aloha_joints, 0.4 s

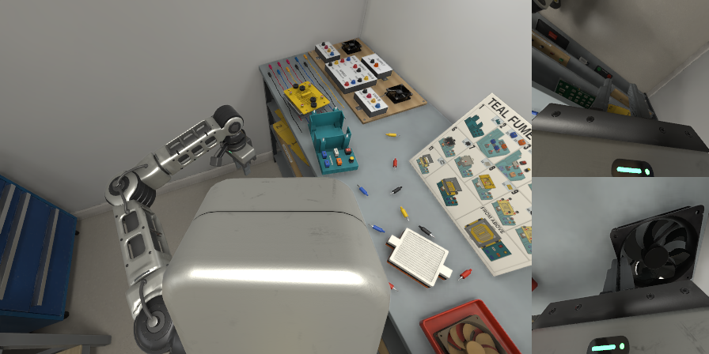R joints 77 82 -83 50 93 -84 112, 343 -683 898, 0 0 -100, 59 -81 0, 3. L joints 95 51 -86 89 93 -98 10, 490 282 997, 0 1 -100, 46 89 0, 30. Torso joints 395. Base. Camera 93 1 1640, 49 26 -83, 31 -94 -10
[1.655, 0.890, -1.506, 1.547, 1.617, -1.706, 0.180, 0.27, 1.339, 1.425, -1.453, 0.869, 1.615, -1.466, 1.956, 0.03, 0.395, 0.000, 0.000, 0.000]

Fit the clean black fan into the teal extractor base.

[1.654, 0.890, -1.505, 1.547, 1.617, -1.705, 0.180, 0.27, 1.489, 1.434, -1.356, 0.883, 1.474, -1.666, 1.961, 0.00, 0.395, 0.000, 0.000, 0.000]
